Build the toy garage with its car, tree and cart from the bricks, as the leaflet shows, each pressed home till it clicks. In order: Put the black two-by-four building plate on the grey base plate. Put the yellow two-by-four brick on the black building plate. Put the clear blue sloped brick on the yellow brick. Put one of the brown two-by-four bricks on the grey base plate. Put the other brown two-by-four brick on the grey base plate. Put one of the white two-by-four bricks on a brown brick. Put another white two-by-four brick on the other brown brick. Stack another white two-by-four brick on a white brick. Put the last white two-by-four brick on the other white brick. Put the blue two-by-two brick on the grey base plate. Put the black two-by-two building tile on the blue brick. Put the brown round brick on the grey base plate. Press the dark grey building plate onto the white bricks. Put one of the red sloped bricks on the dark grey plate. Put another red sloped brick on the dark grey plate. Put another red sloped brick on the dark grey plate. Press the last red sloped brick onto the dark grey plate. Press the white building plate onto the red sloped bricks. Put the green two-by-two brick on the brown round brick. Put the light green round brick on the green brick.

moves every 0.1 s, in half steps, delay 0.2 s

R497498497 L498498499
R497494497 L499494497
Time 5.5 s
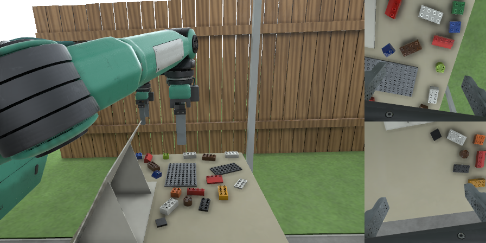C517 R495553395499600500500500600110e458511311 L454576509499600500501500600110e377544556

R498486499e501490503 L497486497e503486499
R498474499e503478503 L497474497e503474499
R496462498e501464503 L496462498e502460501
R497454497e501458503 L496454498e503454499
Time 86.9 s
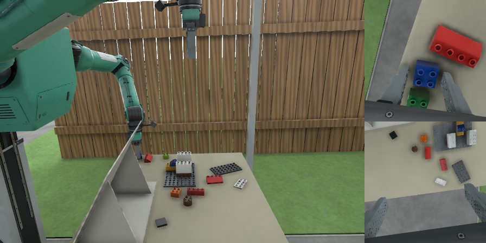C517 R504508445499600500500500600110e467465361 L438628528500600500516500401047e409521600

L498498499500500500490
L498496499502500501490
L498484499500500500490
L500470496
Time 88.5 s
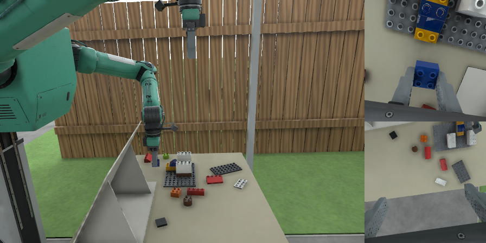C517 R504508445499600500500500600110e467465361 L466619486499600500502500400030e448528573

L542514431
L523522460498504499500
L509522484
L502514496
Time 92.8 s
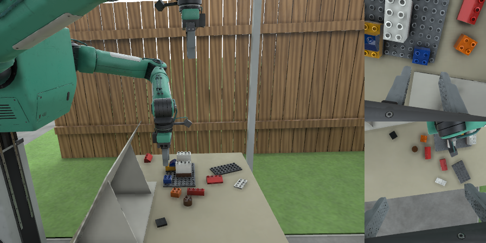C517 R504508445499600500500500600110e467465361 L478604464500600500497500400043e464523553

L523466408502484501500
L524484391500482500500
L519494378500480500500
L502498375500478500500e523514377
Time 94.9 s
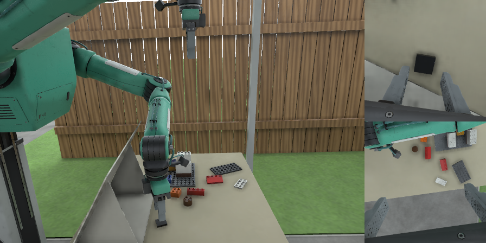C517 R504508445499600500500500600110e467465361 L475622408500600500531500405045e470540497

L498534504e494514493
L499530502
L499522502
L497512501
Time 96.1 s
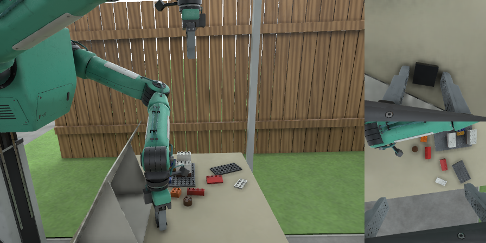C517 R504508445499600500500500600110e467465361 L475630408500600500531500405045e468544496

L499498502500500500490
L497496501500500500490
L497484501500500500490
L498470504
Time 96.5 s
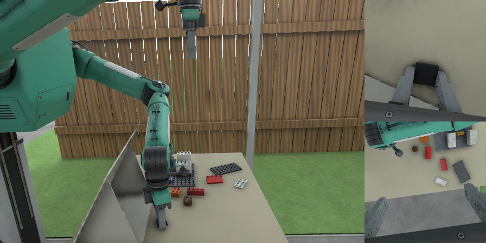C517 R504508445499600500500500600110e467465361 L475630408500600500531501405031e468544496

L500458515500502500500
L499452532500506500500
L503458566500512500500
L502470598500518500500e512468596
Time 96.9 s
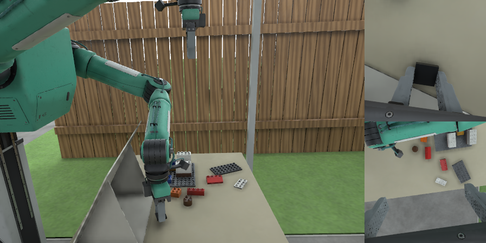C517 R504508444499600500500500600110e467465361 L475624410500600501530500405031e470542498

L503482623500520500500e506464615
L503488633500522500500
L504490634500524500500
L504490634500524500500
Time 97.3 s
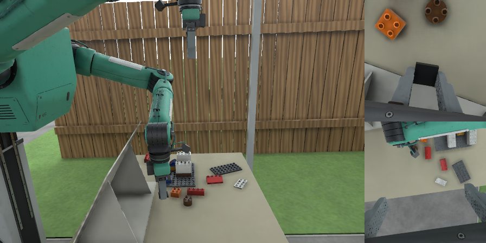C517 R504508445499600500500500600110e467465361 L476618435500600500515500401031e471533523

L503492623502520501500
L503498612502518501500
L502508579502514501500
L500518546500508500500
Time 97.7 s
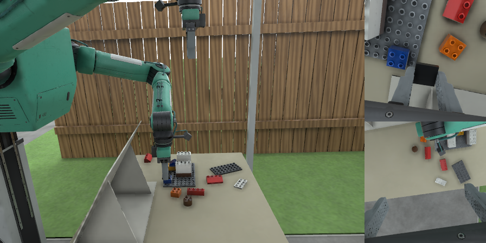C517 R504508445499600500500500600110e467465361 L477617461500600500500500400031e466528547

L499520519e494504508
L498516506e501500498
Le502502494
hold
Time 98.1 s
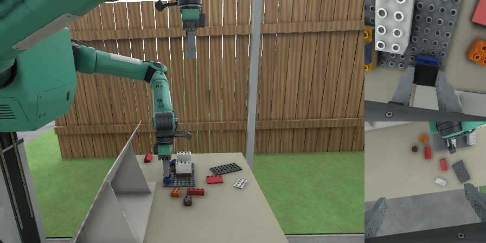C517 R504508445499600500500500600110e467465361 L478620467500600500496500400031e463528552

hold
hold
L498502499
L498506499500502500500
L498510499
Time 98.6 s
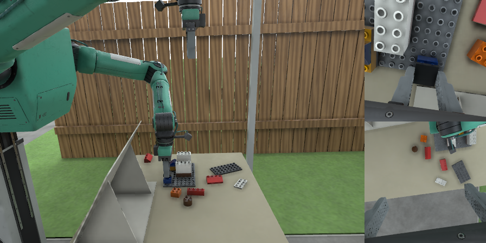C517 R504508445499600500500500600110e467465361 L478621467500600500496500400031e463528551

L498510499
L496502498
L496496498
L498502499
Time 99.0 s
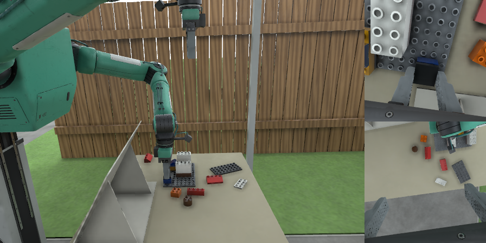C517 R504508445499600500500500600110e467465361 L478623467500600500495500400031e463529551

L498510499
L496514500
L496514500
L496512500
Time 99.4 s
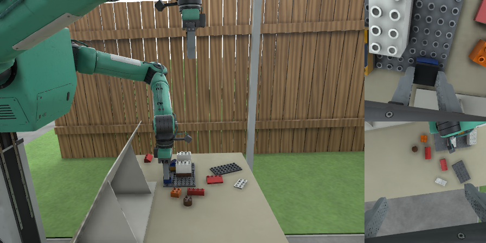C517 R504508445499600500500500600110e467465361 L477623467500600500495500400031e463529551

hold
hold
L497506501
L498500499502500501510
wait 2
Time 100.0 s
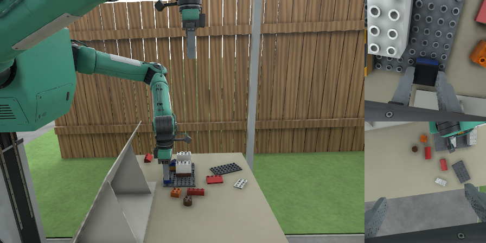C517 R504508445499600500500500600110e467466361 L477624467500600500495500400031e463530551

hold
L498494499
L498484499
L499472497
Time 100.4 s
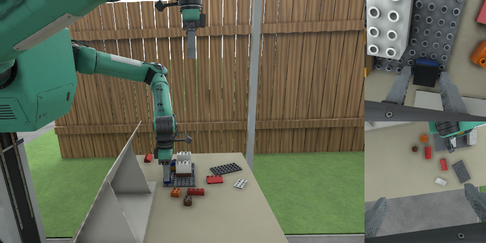C517 R504508445499600500500500600110e467465361 L478624467500600501495500400041e463530551

L504462491500502500500
L511460479500508500500
L523472449500516500500
L539486423500524500507
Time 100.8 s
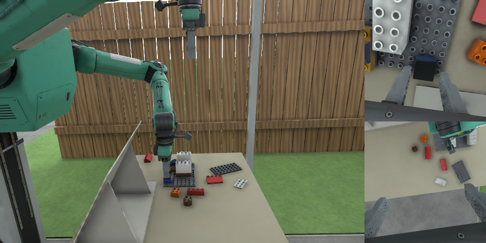C517 R504508445499600500500500600110e467465361 L478618466500600500494500400041e465526550

L552498402500532500500
L556506391500536500500e534506388
L553510394500534500500
L547508409498530499500
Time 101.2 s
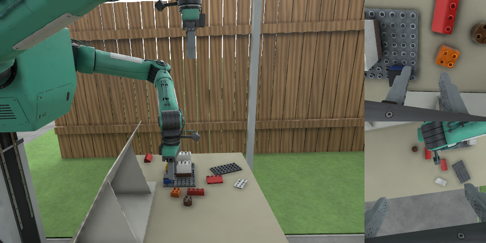C517 R504508445499600500500500600110e467465361 L487616450500600500475500403041e471527531

L531512437498522499500
L517516464499512497500
L508518486
L502514496
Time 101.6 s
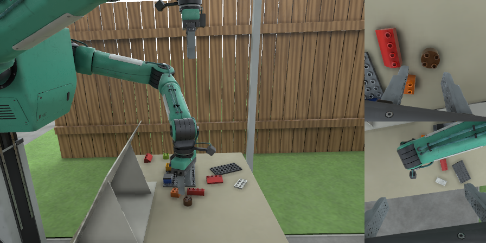C517 R504508444499600500500500600110e467465361 L496619433499600500458500409048e474529518

L499508502500500500500
hold
hold
hold
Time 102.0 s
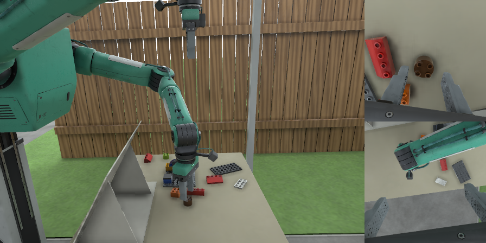C517 R504508445499600500500500600110e467465361 L497622432500600500456500410048e473531515

L497510501
L497522503
L497530503
L497528501
L497520501
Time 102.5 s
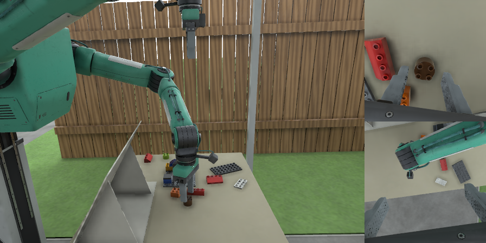C517 R504508445499600500500500600110e467465361 L497625432500600500456500410048e473533514

L497510501500502500460
L497502501500500500460
L498500499500500500460
hold
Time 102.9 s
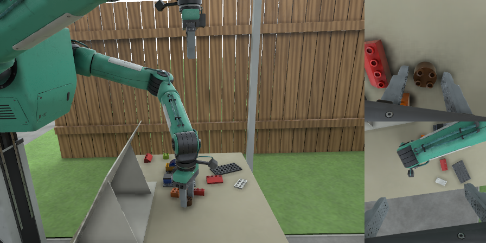C517 R504508445499600500500500600110e467465361 L497629432500600500456500410041e472535513

L497496501
L497484501
L498468504e506478507
L499456513500494500500
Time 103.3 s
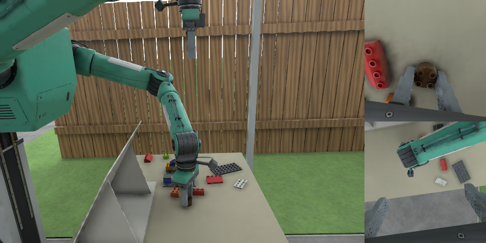C517 R504508445499600500500500600110e467465361 L497629432500600500456500410030e472535513

L500454530500488500500
L499466565500474500500
L501480596500464500500
L499496610500458500500e481488596
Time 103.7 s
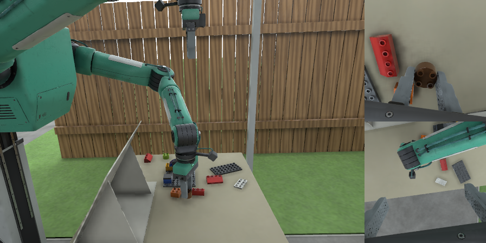C517 R504508445499600500500500600110e467465361 L497621435500600500459500409030e473530518

L498504608500458500500
L499514580500468500500
L499522549500482500500
L498524521502492501500
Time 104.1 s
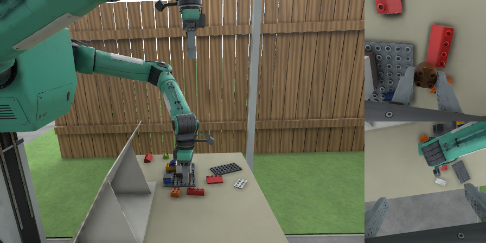C517 R504508445499600500500500600110e467465361 L497620456500600500487500401030e470527537

L498518506
hold
hold
L498498499
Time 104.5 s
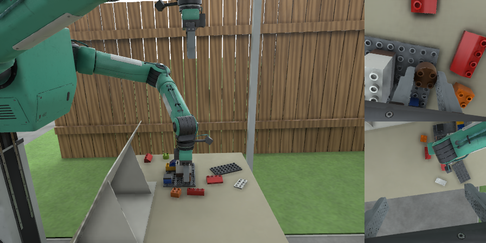C517 R504508445499600500500500600110e467465361 L497624462499600500496500400030e467530542

hold
hold
L500502500
L500506500
L500510500
